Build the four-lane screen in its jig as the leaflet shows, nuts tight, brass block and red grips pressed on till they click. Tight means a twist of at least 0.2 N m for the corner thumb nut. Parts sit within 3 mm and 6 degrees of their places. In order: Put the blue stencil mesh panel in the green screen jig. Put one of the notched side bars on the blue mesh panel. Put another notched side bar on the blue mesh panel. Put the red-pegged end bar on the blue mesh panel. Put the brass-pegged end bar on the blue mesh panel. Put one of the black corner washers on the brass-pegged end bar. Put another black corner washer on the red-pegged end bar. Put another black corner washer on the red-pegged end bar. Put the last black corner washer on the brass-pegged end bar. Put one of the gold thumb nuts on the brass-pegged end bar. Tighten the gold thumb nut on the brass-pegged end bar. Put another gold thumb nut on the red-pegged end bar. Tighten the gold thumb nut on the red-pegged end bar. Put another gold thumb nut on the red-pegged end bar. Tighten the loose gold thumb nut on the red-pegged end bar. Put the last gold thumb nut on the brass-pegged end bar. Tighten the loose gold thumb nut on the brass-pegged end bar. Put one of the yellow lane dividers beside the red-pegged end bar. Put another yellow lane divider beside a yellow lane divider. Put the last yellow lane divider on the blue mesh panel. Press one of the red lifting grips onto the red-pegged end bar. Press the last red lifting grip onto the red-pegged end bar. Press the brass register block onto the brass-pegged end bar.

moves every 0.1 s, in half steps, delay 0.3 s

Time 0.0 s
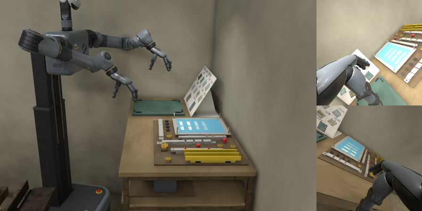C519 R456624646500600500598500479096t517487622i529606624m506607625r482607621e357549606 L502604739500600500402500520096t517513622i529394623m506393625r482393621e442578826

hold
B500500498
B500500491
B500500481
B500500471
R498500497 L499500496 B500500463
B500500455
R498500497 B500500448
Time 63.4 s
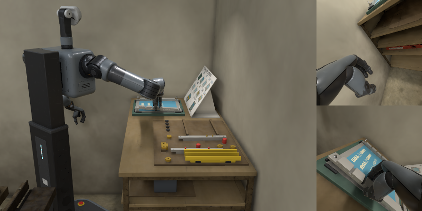C519 R498673746503600501497499600018t518529623i525564624m506564624r486564620e489610634 L363707771501600501437501422030t517476624i526430625m506430625r487459566e288597776

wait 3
R500520497
R499518496
hold
hold
R501516494
hold
R502514496
R503500500
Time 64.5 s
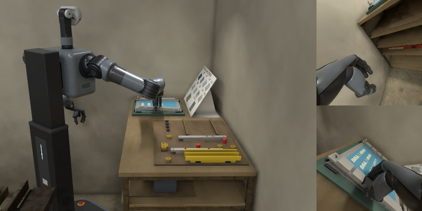C519 R498673746503600501497499600018t517530623i525564624m506564624r486564620e489610634 L363707771501600501437501422030t517476624i526430625m506430625r487459566e288597776

R500500500
hold
R498500501
hold
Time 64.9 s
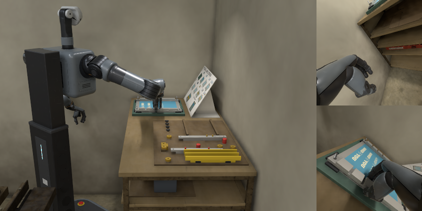C519 R498675745502600500497500600018t517530623i525564624m506564624r486565620e489611634 L363707771501600501437501422030t517476624i526430625m506430625r487459566e288597776

R497500500
hold
R499500498
R500502497
R500508497
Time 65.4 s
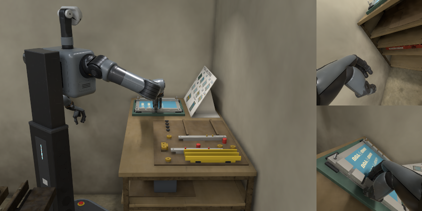C519 R498675745502600500497500600018t517530623i525564624m506564624r486565620e489611634 L363707771501600501437501422030t517476624i526430625m506430625r487459566e288597776

R502514499
R500516497
R500520497
hold
hold
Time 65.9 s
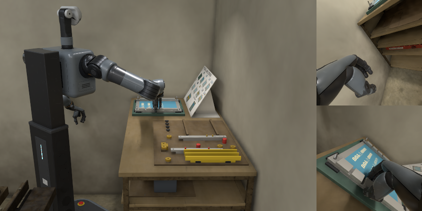C519 R498675745502600501497499600018t517529623i525564624m506564624r486564620e489611634 L363707771501600501437501422030t517476624i526430625m506430625r487459566e288597776

hold
hold
R502520496496498501500
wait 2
R500514497t503522493i499490497m500493498
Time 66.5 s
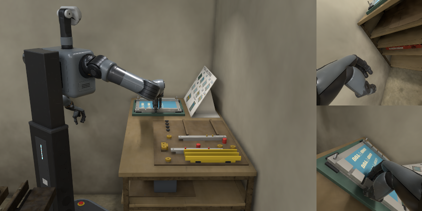C519 R498675746502600502497498600018t517529623i525564624m506564624r486564620e489612633 L363707771501600501437501422030t517476624i526430625m506430625r487459566e288597776

R500510497t501508498i500496499m500498499r500499500
R500506497t500499500i500501500m500501500r500501500
R500504497t500499500r500502500
R500502497t500499500i500502500m500502500r500503500
Rt500498500i500503500m500503500r500503500
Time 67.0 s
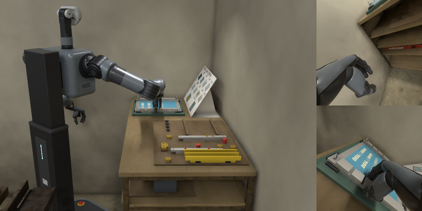C519 R498675745502600501496499600019t517528623i525564624m506564624r486564620e489611634 L363707771501600501437501422030t517476624i526430625m506430625r487459566e288597776

Rt500494500i501507501m500506500r499506500
R500498500i501508501m500507500
R500488500t500496500i501510501
R502476499500504500500m500501501
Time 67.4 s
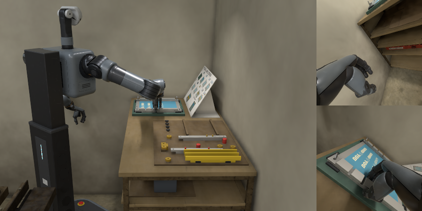C519 R498675745502600500496500600023t517526624i525566623m506566624r486567620e489611634 L363707771501600501437501422030t517476624i526430625m506430625r487459566e288597776

R503460488500524500500i500500501
R505452471500544500500i500496500m500499500
R507462451500560500500
R510480439500568500500
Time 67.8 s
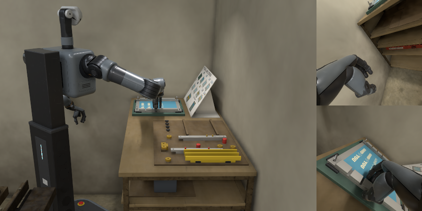C519 R498672745502600500497500600037t517521624i526576624m506573624r485572620e489610633 L363707771501600501437501422030t517476624i526430625m506430625r487459566e288597776

R512490434500572500500
R513494433500572500500t500501500
R513496436500572500500
R511498437498572501500
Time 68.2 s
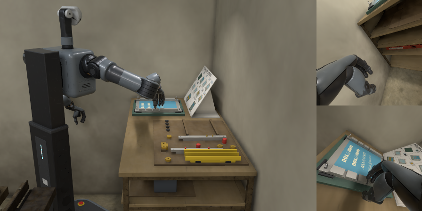C519 R500664733501600500544500590035t517521624i526572625m506572624r485572620e485607620 L363707771501600501437501422030t517476624i526430625m506430625r487459566e288597776

R510500439498572501500e484516490
R511500437499572498500e485518494
R513500439499574498500e487526500
R511502440498574501500e488532504
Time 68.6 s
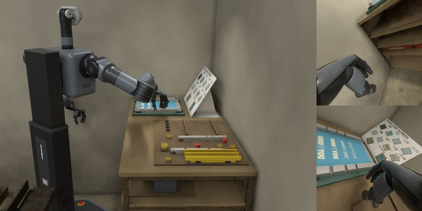C519 R502663719500600500584500553034t517522624i526572624m506572624r485572620e480610615 L363707771501600501437501422030t517476624i526430625m506430625r487459566e288597776

R510500441498572501500e488534507
R510500439498572501500e486536508
R511502437498572501500e485536510
R511502437497572500500e487532510
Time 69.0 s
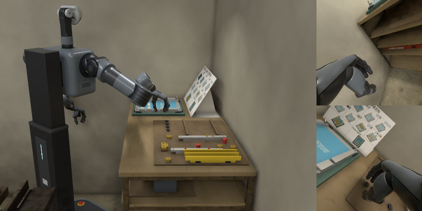C519 R504663708500600501600500508034t517522624i526572624m506572624r485572620e478614614 L363707771501600501437501422030t517476624i526430625m506430625r487459566e288597776

R511502437497572500500e515476503
R512502434498572501500e541416493
R515500429498574501500e540400489
R514500425498574501500e521422488
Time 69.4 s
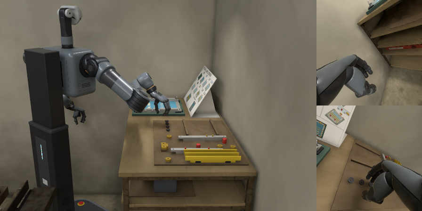C519 R507662694501600501589500455034t517522624i526572624m506572624r485572620e474621615 L363707771501600501437501422030t517476624i526430625m506430625r487459566e288597776

R515498419498572501500e505438481
R516500414498572504500e500430477
R518500404498566504500e494406474
R520500400498556501500e475444459
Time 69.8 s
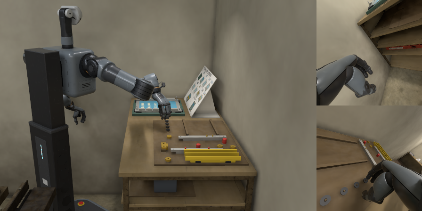C519 R510663679501600501552500415034t517522624i526572624m506572624r485572620e481604612 L363708771501600501437501422030t517476624i526430625m506430625r487459566e288597776

R519500395498536501500e454490445
R517502392e443502438
R520502387500504500500
R522504383
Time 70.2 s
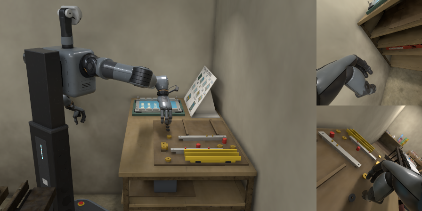C519 R514662659501600501507500400034t517522624i526572624m506572624r485572620e478589606 L363708771501600501437501422030t517476624i526430625m506430625r487459566e288597776

R524502376e426516446
R525506373
R523512377
R520518390e447522475
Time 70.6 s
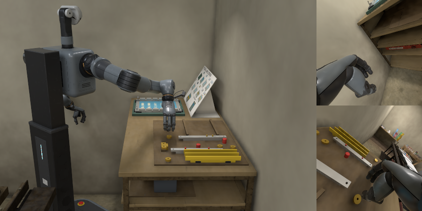C519 R518663635501600501499501400034t517522624i526572624m506572624r485572620e464590592 L363707771501600501437501422030t517476624i526430625m506430625r487459566e288597776

R515524416e463526486
R508532455e483518495
R503530485
R502516499
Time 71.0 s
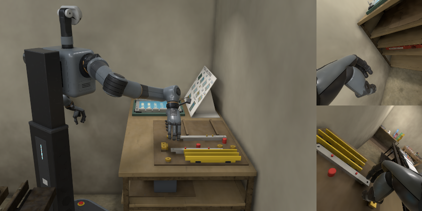C519 R523664608501600501499501400034t517522624i526572624m506572624r485572620e450593584 L363707771501600501437501422030t517476624i526430625m506430625r487459566e288597776

hold
hold
hold
hold
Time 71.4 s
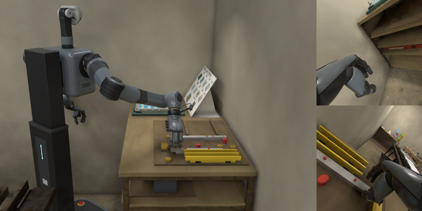C519 R524670602501600500500500400034t517522624i526572624m506572624r485572620e448596583 L363707771501600501437501422030t517476624i526430625m506430625r487459566e288597776

hold
hold
hold
R502502499
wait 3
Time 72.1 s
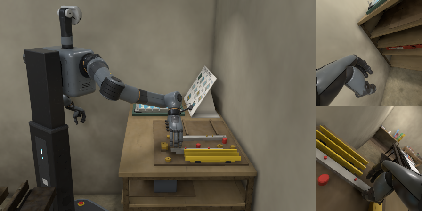C519 R524670602501600500500500400034t517522624i526572624m506572624r485572620e448596583 L363707771501600501437501422030t517476624i526430625m506430625r487459566e288597776

R500508500
R502516499
R503526498497500500500
R504530499
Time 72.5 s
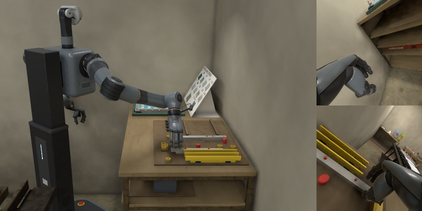C519 R524670602501600500500500400034t517522624i526572624m506572624r485572620e449596583 L363707771501600501437501422030t517476624i526430625m506430625r487459566e288597776

R502524506500500500500
R502512512500502500500
R500504516500506500500
R501502520500510500500r500500501
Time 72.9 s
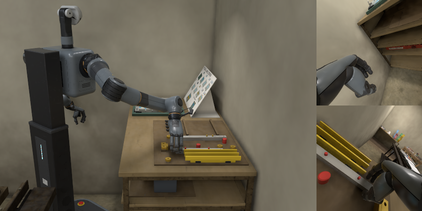C519 R525676602501600499500499400034t517522624i526572624m506572624r485572620e451598585 L363707771501600501437501422030t517476624i526430625m506430625r487459566e288597776

R500500523500510500500
R503500523500510500500e515504509
R502500522500512500500e520504512
R503500520500512500500
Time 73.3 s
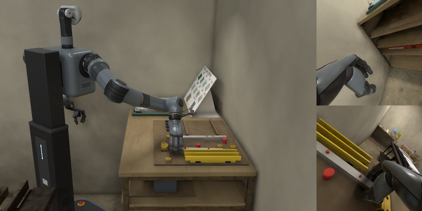C519 R525677606501600499494499400034t517522624i526572624m506572624r485572621e453600586 L363707771501600501437501422030t517476624i526430625m506430625r487459566e288597776

R507498515500510500500
R510500510501508502500
R517500502
R523500497
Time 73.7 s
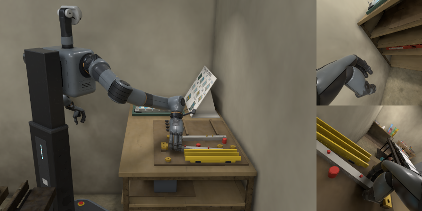C519 R526677610501600499486499401034t517522624i526572624m506572624r485572621e456601589 L363707771501600501437501422030t517476624i526430625m506430625r487459566e288597776

R526500494
R529500495
R529500495
R529500495
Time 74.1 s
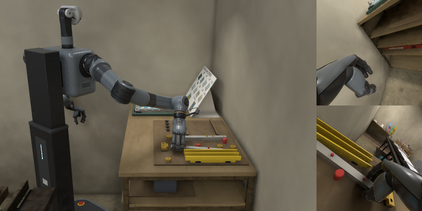C519 R530677610500600499483499401034t517522624i526572624m506572624r485572621e459602591 L363707771501600501437501422030t517476624i526430625m506430625r487459566e288597776

R529498495
R528498496
R523500497
R516500498
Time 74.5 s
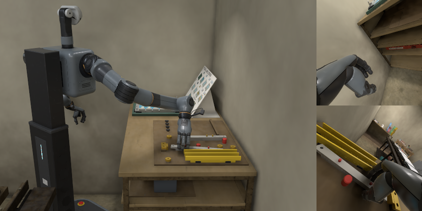C519 R536677609500600499483499401034t517522624i526572624m506572624r485572621e463603594 L363707771501600501437501422030t517476624i526430625m506430625r487459566e288597776

hold
hold
hold
R500500500
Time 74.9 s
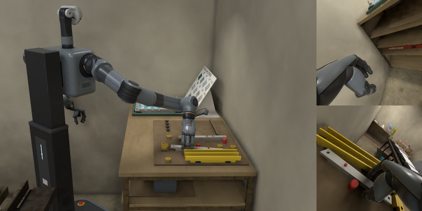C519 R541677609500600499483499401034t517522624i526572624m506572624r485572621e466603596 L363707771501600501437501422030t517476624i526430625m506430625r487459566e288597776

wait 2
Rt500502500i500498500m500498500r500496500
Rt500505500i500496500m500495500r501494500
Ri500496500r501494500
Rt500504500i500496500m500495500r500500499
Rt500504500i500496500m500495500
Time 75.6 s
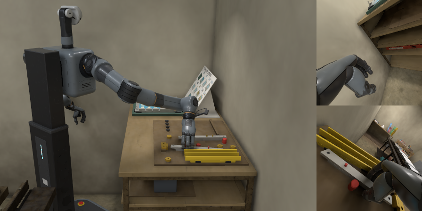C519 R541677609500600499483499401033t517522624i526572624m506572624r485571621e466603596 L363707771501600501437501422030t517476624i526430625m506430625r487459566e288597776

Ri500496500m500495500
Rt500504500i500495500m500501500
Rt500505498i500497499m500498499
Rt501516495i499492497m500495498r500499500
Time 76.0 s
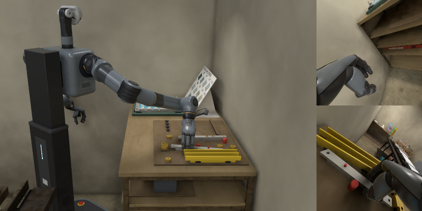C519 R541677609500600499483499401023t517527624i525567625m506566625r486568621e466603596 L363707771501600501437501422030t517476624i526430625m506430625r487459566e288597776

Rt502526490i499486495m500491497r500497500
Rt503527490i499484495m500491497
Rm500490497r500497499
Rm500490496r500497499
hold
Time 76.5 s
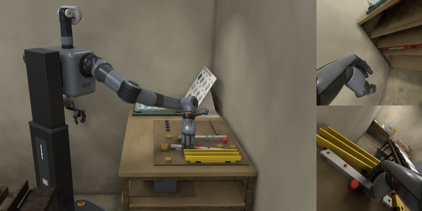C519 R541677609500600499483499401019t517530623i525565624m506565625r486568621e466603596 L363707771501600501437501422030t517476624i526430625m506430625r487459566e288597776

Rr500498500
R500496500
R500480500502498499500
R497460505502494499500e496474488
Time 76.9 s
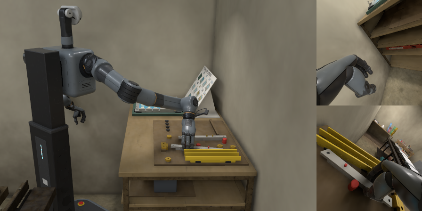C519 R541677609500600499483499401018t517530623i525565624m506565625r486566620e466604596 L363707771501600501437501422030t517476624i526430625m506430625r487459566e288597776

R487438526499486498500
R474422551499478498500
R459434581500472500500
R450456604498468501500
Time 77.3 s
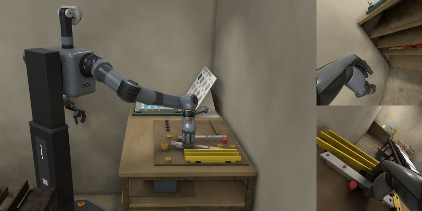C519 R541673609501600500485500401018t517530623i525565625m506565624r486565620e465601595 L363707771501600501437501422030t517476624i526430625m506430625r487459566e288597776

R447474613498466501500e515468506
R446484615500466500500e527454514
R443492614500466500500e534462524
R442492617500464500500e540470535
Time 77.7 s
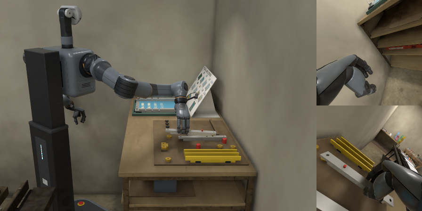C519 R533660625501600499506499400018t517530623i525565625m506565624r486565620e463597592 L363707771501600501437501422030t517476624i526430625m506430625r487459566e288597776

R444494619501462502500e550464547
R445494618503460500500e552462559
R449496607503464500500e546482555
R455496597501468502500e537530547 Le500500500
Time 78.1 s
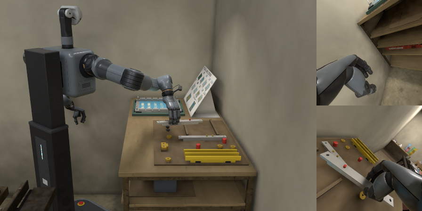C519 R521657651502600499532498405018t517530623i525565625m506565624r486565620e471588598 L363708771501600501437501422030t517476624i526430625m506430625r487459566e288597776

R454498600503466500500
R446500609503462500500
R444498616502460499500e539558581
R444498619502460499500t504527490r500498500e546514596
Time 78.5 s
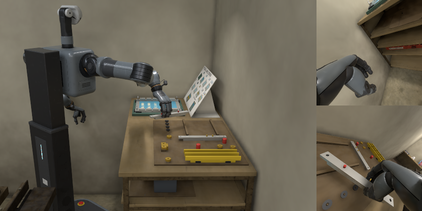C519 R510656674502600499556498417018t517530623i525565625m506565624r486565620e481586609 L363708771501600501437501422030t517476624i526430625m506430625r487459566e288597776

R444498619502460499500e542500604
R444500616502460499500e533502606
R446500615503462500500e523504609
R446500615503464500500i499484494r500497499e513508610
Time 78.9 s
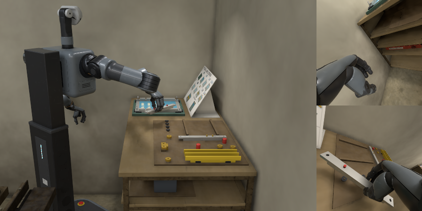C519 R498656699503600500578498437018t517530623i525565625m506565624r486565620e489599626 L363707771501600501437501422030t517476624i526430625m506430625r487459566e288597776

R444500613501464502500e503510607
R443502614501464502500e499488611
R444504616503466500500e493474610
R446504615503468500500e482486603
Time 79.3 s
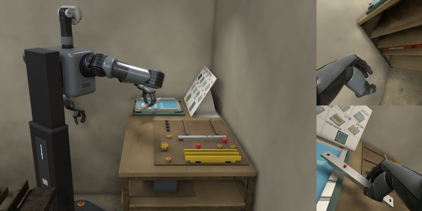C519 R486657724503600501592497462018t517530623i525565625m506565624r486565621e495601651 L363707771501600501437501422030t517476624i526430625m506430625r487459566e288597776

R448508608503470500500e472506591
R453516599503474500500e468510579
R464524574503478500500e474508557
R481528541503486500500
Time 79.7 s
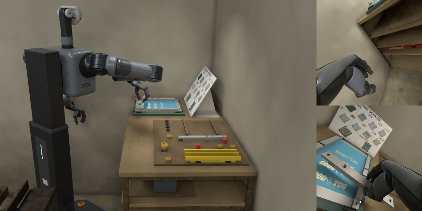C519 R472658753503600501599497490018t517530623i525565624m506565624r486564620e491599680 L363708771501600501437501422030t517476624i526430625m506430625r487459566e288597776

R496524514501494502500
R503512500
hold
R500500497503500500500
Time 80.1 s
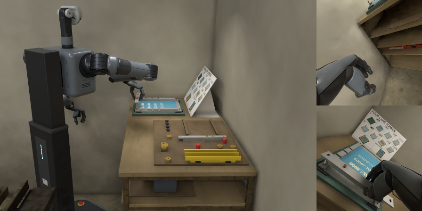C519 R465662766503600502600497504018t517530623i525565624m506565624r486564620e487600689 L363708771501600501437501422030t517476624i526430625m506430625r487459566e288597776

hold
hold
hold
R500502500503500500500
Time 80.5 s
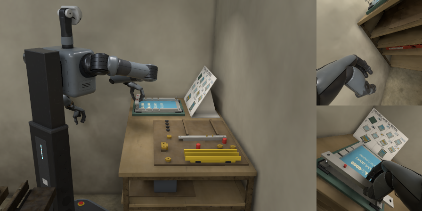C519 R465664766503600503600497504018t517530623i525565624m506565624r486564620e487601688 L363707771501600501437501422030t517476624i526430625m506430625r487459566e288597776

R500504500504498502500
R500508500506498501500
R499512498506498501500
R499514498504498502500
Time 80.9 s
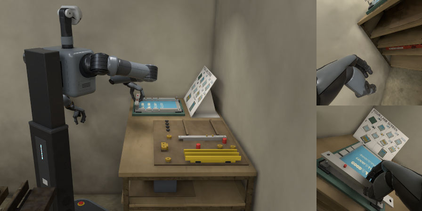C519 R465665766502600504600498505018t517530623i525565624m506565624r486564620e487601688 L363708771501600501437501422030t517476624i526430625m506430625r487459566e288597776

R500514500
R500510500
R500506500
hold
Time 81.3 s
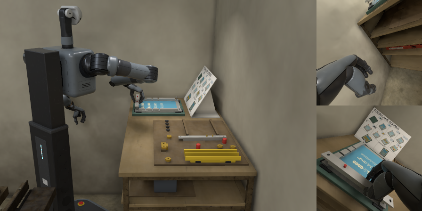C519 R465667766501600507600498506018t517530623i525565624m506565624r486564620e488603686 L363708771501600501437501422030t517476624i526430625m506430625r487459566e288597776

hold
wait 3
R499506498
R499512498
R500518500
